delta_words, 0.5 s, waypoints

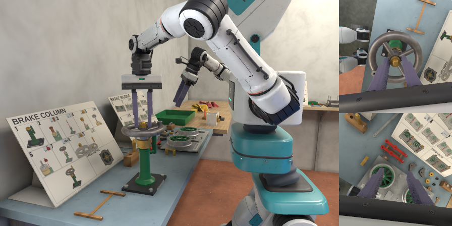R 37 159 1183, -41 91 11, -14 -18 97, 60. L -92 177 778, 0 100 0, -99 0 -11, 33. Camera 1219, 0 18 98, 100 1 0

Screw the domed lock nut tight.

R right 0 L right 0 ccw 8 close 33
